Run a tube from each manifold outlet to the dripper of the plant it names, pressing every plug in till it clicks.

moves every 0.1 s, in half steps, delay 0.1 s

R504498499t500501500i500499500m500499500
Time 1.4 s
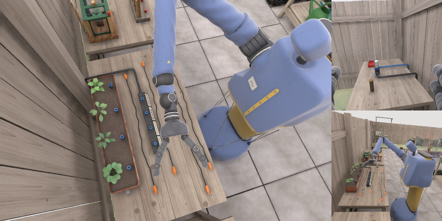C568 R524687268517509402402511484152t500408677i515590678m485590678e509627448

R504498501t500509500i500491500m500491500
R504498503t500512500i500488500m500488500e491520514
R502496502t500511500i500489500m500489500e489524516
R502498502t500509499i500490499m500490499
R502498500t500507499i500489499m500489499
Rt500506500i500489500m500489500
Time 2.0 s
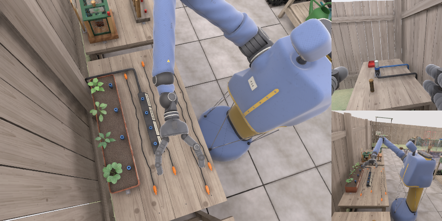C568 R524687269517509402402512484128t500423677i515574678m485574678e508629450

Rt500506500i500488500m500488500
Rt500507500i500488500m500488500
R504498499t500508500i500488500m500488500
R506496499t500508500i500488500m500488500
Rt500509500i500488500m500488500
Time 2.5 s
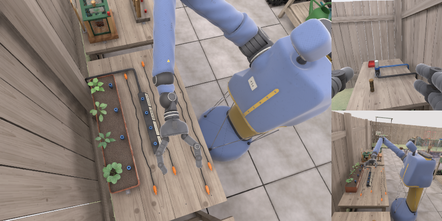C568 R524687269517509402402511484101t500433677i515557678m485557678e508629450

Rt500509500i500488500m500488500
Rt500509500i500488500m500488500
Rt500509500i500488500m500488500
Rt500509500i500488500m500488500
Rt500511500i500488500m500488500
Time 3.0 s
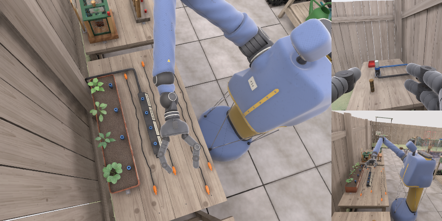C568 R524686269517509402402511484070t500446677i515539678m485539678e508629450

Rt500512500i500488500m500488500
Rt500512500i500494500m500494500
Rt500512500i500495500m500495500
Rt500512500i500496500m500496500
R502494498t500512500
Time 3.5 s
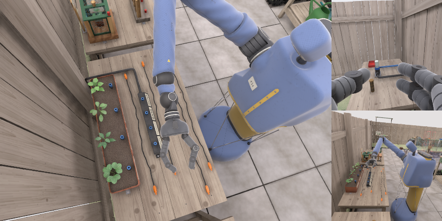C568 R524686269517509402402511484041t500463677i515527678m485527678e508629450

R502486498t500505499i500495499m500495499e498494502
R504478499t500516494i500486495m500486495e498484502
R505472497t500504499i500497499m500497499e496478499
R505468497t500515496i500491497m500491497e496474501
R502462498t500495503i500508503m500508503e498468502
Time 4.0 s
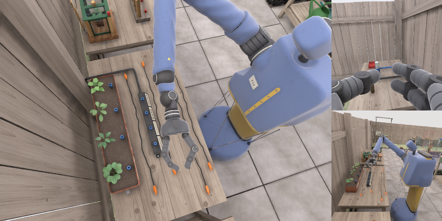C568 R525682269517509402402511484016t500479674i515517676m485517676e508623450

R502454500e499464504
R504448499t500492503e501460506
R504450499i500503501m500503501e499462504
R504454499e497462504
R502454498e497462504
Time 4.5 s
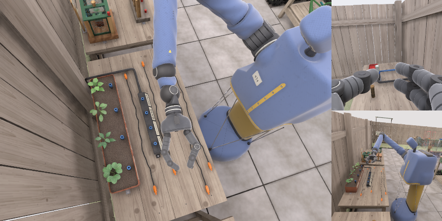C568 R525670269517509402402511484026t500475676i515524678m485524678e509612450

R502454498e497462504
R504456499e497464504
R504458499e496464501
R504454499e498462502
R504454499e498462502
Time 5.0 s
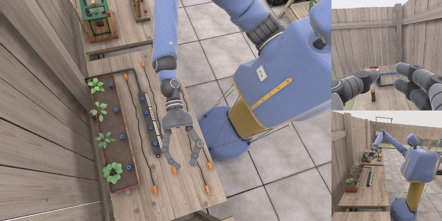C568 R524659269517509402402511484026t500475676i515524678m485524678e509601450

R504454499e497462504
R502456498e496464501
R502454498e498462502
R504456499e498464502
R504456499e497464504
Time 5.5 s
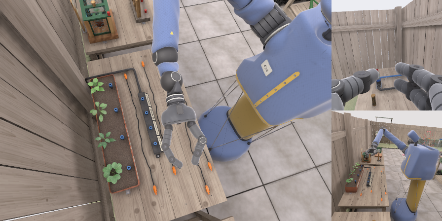C568 R524647269517509402402511484026t500475676i515524678m485524678e509589450

R504458499e496466501
R504454499e497462504
R505456497e498462502
R503456496e498464502
R502458498e497466504
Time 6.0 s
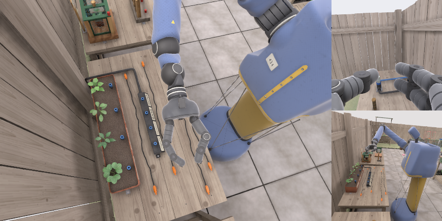C568 R525636269517509402402511484026t500475676i515524678m485524678e509578450

R504458499e497466505
R504458499e497466504
R504458499e497466504
R504458499e495466503
R504456499e495464503
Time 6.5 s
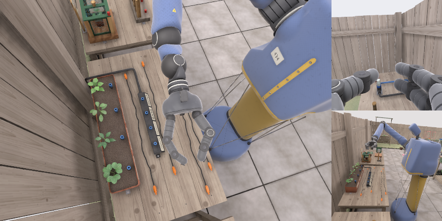C568 R524625269517509402402511484026t500475676i515524678m485524678e509568450

R504456499e496462501
R504452499e497460504
R505454497e498460502
R504452499e497462504
R504454499e497462504
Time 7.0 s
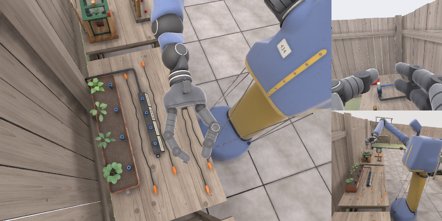C568 R525614269517509402402511484026t500475676i515524678m485524678e509556450

R502454498e497462504
R505456497e498464502
R505460497e495466503
R504458499e497464504
R504456499e497464504
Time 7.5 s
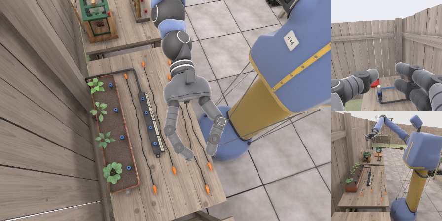C568 R524603269517509402402512484026t500475676i515524678m485524678e509544450

R504460499e495466503
R504468499e492470500
R504476499e494478501
R502482498e498486502
Re497498504
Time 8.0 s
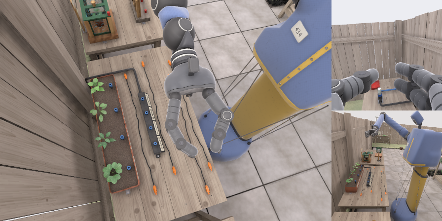C568 R525594269517509402402512484026t500475676i515524678m485524678e508536450

hold
hold
hold
B500501500
R507496497 B500508500
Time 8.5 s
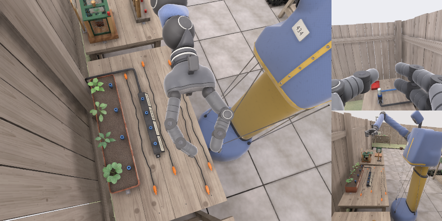C568 R524594269517509402402512484026t500475676i515524678m485524678e508536450

B500520500
B501533500
B501545500
B502555501
R506498493 B502561501
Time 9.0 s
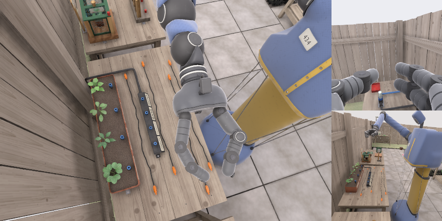C568 R532594251517509402402511484026t500475676i515524678m485524678e515535430

B502564501
B501564501
B501562501
B501556501
B501547500
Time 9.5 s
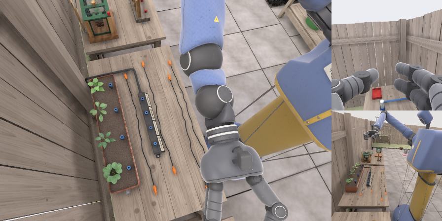C568 R544594220518509402402511483026t500475676i515524678m485524678e527536402

B501535500
B501522501
B500510501
hold
hold
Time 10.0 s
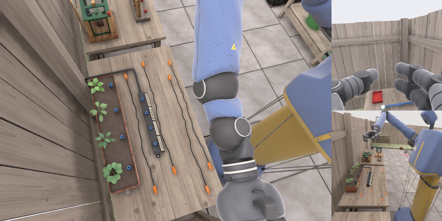C568 R548594210518509402402512483026t500475676i515524678m485524678e531536392

hold
hold
hold
hold
hold
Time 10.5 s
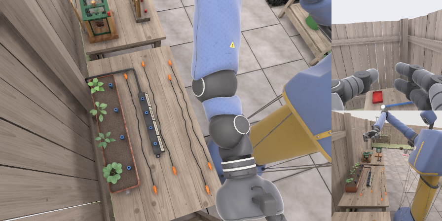C568 R548594210518509402402511483026t500475676i515524678m485524678e531536391

hold
hold
R504498503
R497500514500500498500e488530528
R487504532501500494500e482552558
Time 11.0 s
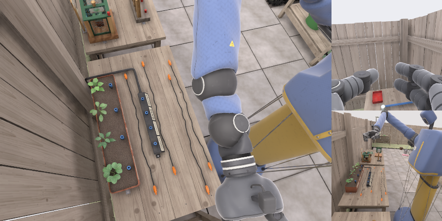C568 R548594212518509402402512483026t500475676i515524678m485524678e530538394

R471512563503502486500
R458520587505502476500
R455530601507502465500e506556609
R455542603509504455500e511560608
R455548599510504449500e514564605
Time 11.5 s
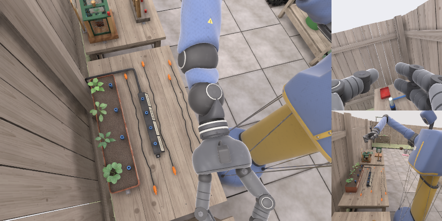C568 R537601235517509402408537487026t500475676i515524678m485524678e531552420

R454550595511504445500e518566602
R455554593511504443500e521566596
R455554593511504443500e526566593
R457556593511506443500e529564588
R459556594511506443500e532562582
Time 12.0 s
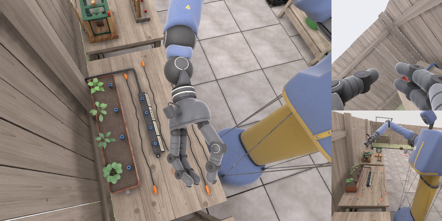C568 R524616261517509402439579496026t500475676i515524678m485524678e537568444

R459556590512504441500e534558576
R458560587512506441500e534564572
R461558584513508444500e540576575
R461558584515512446500e548572577
R462558586514518450500e556574579
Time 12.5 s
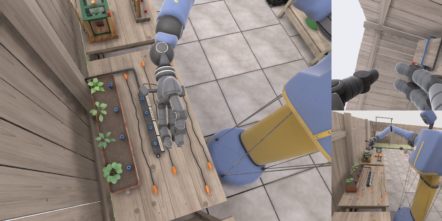C568 R512632285515510402488599508026t500475676i515524678m485524678e547585464

R465556585514524452500e561560573
R464560587516530452500
R465560585516534452500
R465558583515538454500
R465562581515542456500e571554561
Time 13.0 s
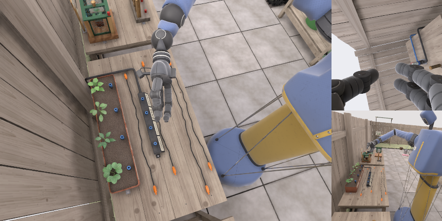C568 R501649308494519402535592516026t500475676i515524678m485524678e565598482

R466562579513546458500e571550555
R465566583513552456500
R467562583511554457500
R468556575508554459500
R469558571508556459500
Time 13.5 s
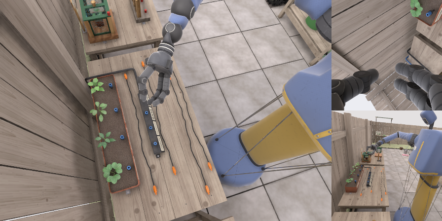C568 R491666330463536414572569498026t500475676i515524678m485524678e580607493

R470558567506556460500
R468558567502558460500
R468556567500558459500
R470556567498560459500
R470556565496560460500
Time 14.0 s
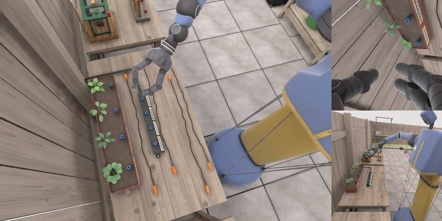C568 R482683350442554440581539457026t500475676i515524678m485524678e584608494

R469556561493560462500
R467556561491560462500
R467556561489560461500e458482475
R470556559488562461500e457480473
R467556561486564460500
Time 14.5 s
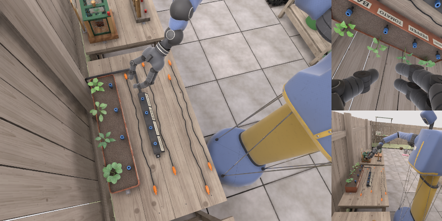C568 R473699367438571465555507416026t500475676i515524678m485524678e576606490

R469560561486562460500
R470556559485562464500
R468556559483564464500
R468558559483564464500e455488462
R468558557482562466500e453486462
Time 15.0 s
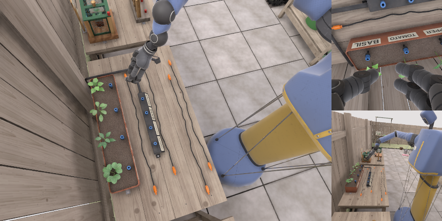C568 R465716385451586484499481402026t500475676i515524678m485524678e565603482

R470558559484564468500e453494462
R470560559486564469500
R472564560486564469500
R469566561488564469500
R469568561492564470500
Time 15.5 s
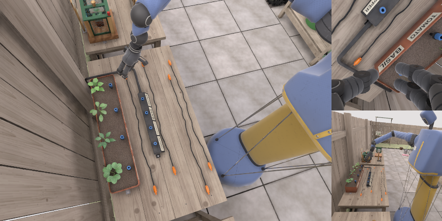C568 R456734401472596493440477424026t500475676i515524678m485524678e554604473

R468572559494562470500e437520438
R467580561498560471500e435530426
R467584561501556474500e435542419
R474590558502544478500e437554420
R478590549503528484500e443554419
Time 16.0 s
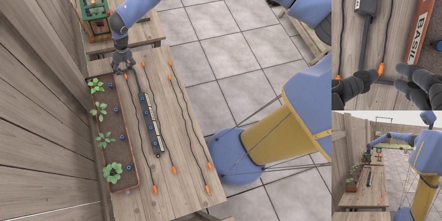C568 R448756418496600498406495465026t500475676i515524678m485524678e538612455

R487578534504514491500e460556435
R494554517e478546459
R501526506e488528477
R504506501
R502496498500500502500
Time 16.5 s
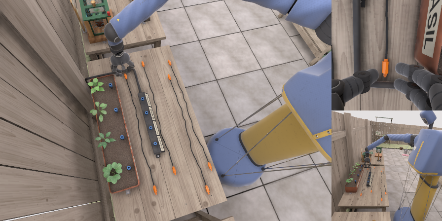C568 R446769423500600500404500471026t500475676i515524678m485524678e533620447

hold
hold
R504504503
R505516507
R505536507
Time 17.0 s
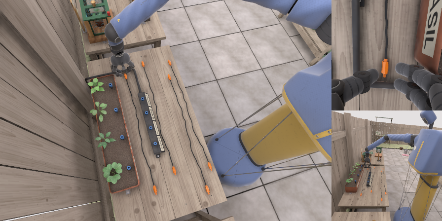C568 R446771424500600500404500471026t500475676i515524678m485524678e533621447

R505556505
R504556503
R502544500i500503500
R500526498
R502516498
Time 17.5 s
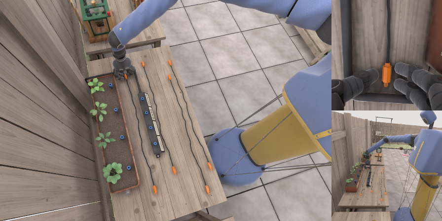C568 R446784425500600500404500471026t500475676i515522678m485524678e532629443

R502506498
Ri500503500
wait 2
Rt500504500i500497500m500495500
R502502498
Ri500496500
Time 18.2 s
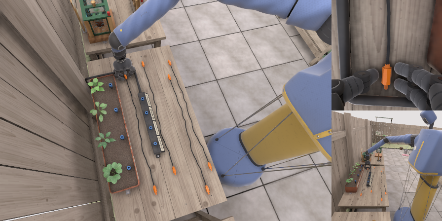C568 R446785425499600500404499471024t500475676i515521678m485523678e532630442

Rt500505500i500496500m500495500
Ri500496500m500495500
R504502499500502500500t500505500i500496500
Rt500505500i500496500m500495500
Rt500505500i500496500m500495500
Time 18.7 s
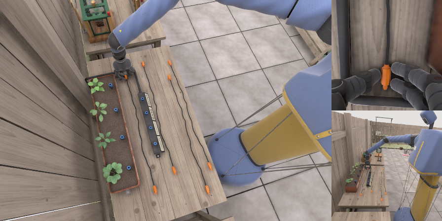C568 R446785424500600500404500472014t500479677i515516678m485516678e531630441

Rt500501500i500501500m500499500
Rt500507497i500497498m500496498
Rt500514494i500491496m500491496
Rt500520491i500486494m500487494
hold
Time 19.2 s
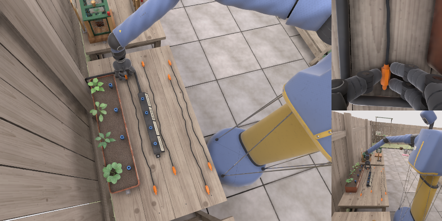C568 R446785424500600500404500472011t500481676i515514677m485514677e531630441

Ri500487495
hold
hold
R504480499e495494497
R504456499e498478508
R509420496e507456526
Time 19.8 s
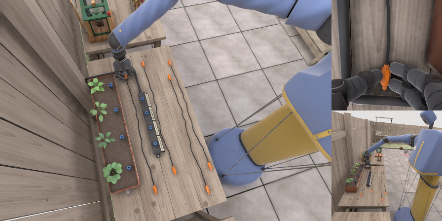C568 R446782424500600500404500472009t500482676i515514677m485514677e532627443

R516392491500502502500t500515494i500489496m500489496e520446543
R526380481494512509500t500512496i500491497m500491497e543442572
R536384475487522516500t500515494i500488496m500489496e565452595
R540406473479530522500t500517493i500487495m500487495e583464604
R538430471472534525500e590482600
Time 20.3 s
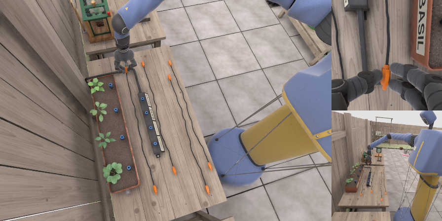C568 R452755419488599493402487486010t500482676i515514677m485514677e547612466

R539446469466536528500t500518493i500486495
R539456467459538532500i500486494
R544462464452540535500
R544468462448538534500
R544476462447534532500
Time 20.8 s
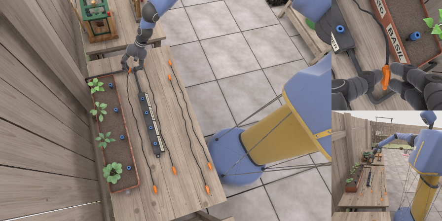C568 R461744410455584470411463528009t500482676i515514677m485514677e576613489

R540484463445530528500
R536490464446526526500
R535496466448522524500
R535502466448520524500
R535508466449516522500
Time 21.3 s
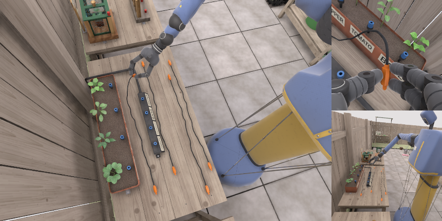C568 R469741400431553451430467563009t500482676i515514677m485514677e584616494

R534512464449514522500e439548459
R532518462451512521500e420566441
R531526459453508519500e418586430
R531532457455506520500e424604423
R533546456460506518500e430626412
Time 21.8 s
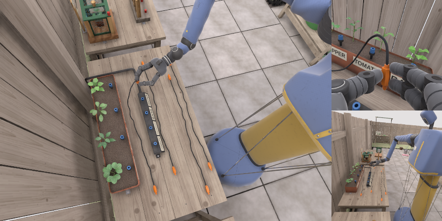C568 R476746390420519443440487579009t500482676i515514677m485514677e567632481

R530572451468504516500e442640405
R523582456479502512500e464636413
R513570468e491604443
R507546485t500516493i500487495m500488496e506564473
Rt500514494i500489495m500490496e504530489
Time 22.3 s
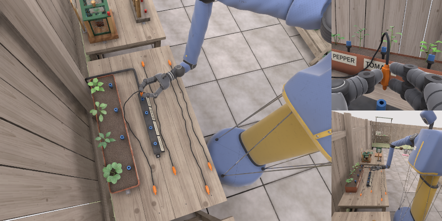C568 R480763381419503442442495581009t500482676i515514677m485514677e560658465

Rt500512495i500490496m500491497
hold
R500498498
hold
hold
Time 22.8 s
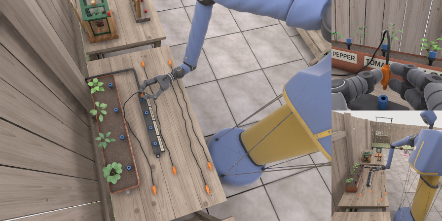C568 R480763381418503442442495582010t500482676i515514677m485514678e560659465

R502496498
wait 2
R502498498
R502504498498500500500e508514500
R502508500e510518500
R504508501e509520498
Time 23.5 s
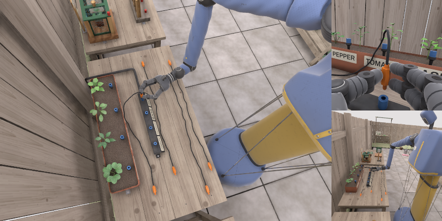C568 R480765381418503442442496582010t500482676i515514677m485514678e561661465

R502508498498500500500e507516497
R502510498498500498500e507516497
R502508498e507514497
R504508499e509516498
R504508499e509518498
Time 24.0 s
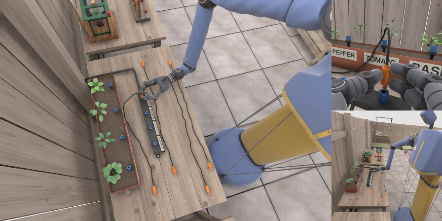C568 R480768381418503442442497582010t500482676i515514677m485514678e563664465

R502506498e510516500
R502506500e510516500
R502506498e510516500
R502508498t500513495i500489496e512518500
R502510498t500515494i500488495m500489496e512518500
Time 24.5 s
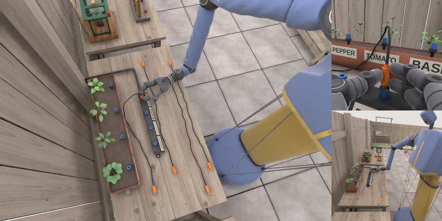C568 R480770381418503442442497582010t500482676i515514677m485514678e566667466

R502508498t500517493i500486494m500488495e512516500
R502510498m500487494e512516500
R502512498i500485494e511518498
R504514499m500488495e511518498
R502498498500500500500t500518492i500487495m500487495e500502498
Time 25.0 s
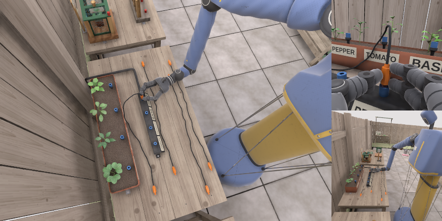C568 R479771381418502442442497582009t500482676i515514677m485513677e569669467

R502494498
hold
hold
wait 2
Rt500515493i500489495m500489495
Rt500506497i500495498m500495498
